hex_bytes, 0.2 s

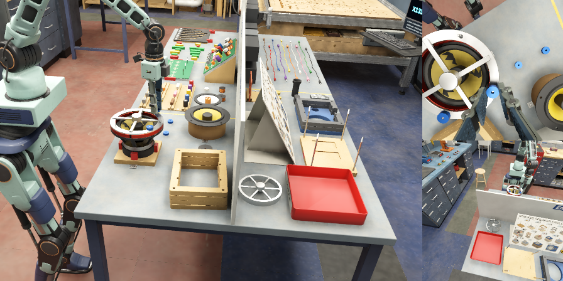R -173 654 1285, 0 100 0, 33 0 95, 23. Base. Camera 831, 2 53 85, 100 -4 0

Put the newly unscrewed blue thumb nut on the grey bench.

8108237337FD80286DDD3800800800
